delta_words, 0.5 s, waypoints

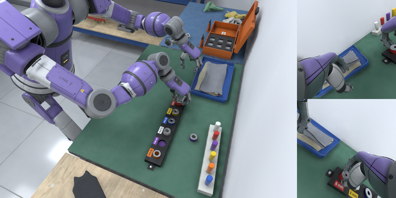R 139 685 636, 0 100 0, 92 0 -39, 23, tips 15 29 124, 24 67 125, 6 67 125, -10 43 56. L 205 648 822, 0 100 0, -92 0 39, 42, tips 15 -19 124, 23 -76 126, 6 -75 125, -10 -40 66. Base. Camera 731, 0 73 68, 100 0 0

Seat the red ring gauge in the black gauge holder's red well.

R down 6 close 14t500513497i499494499m501494499r500499500 L right 0 close 1t500501500i500500500m500500500r500500500 B500501500
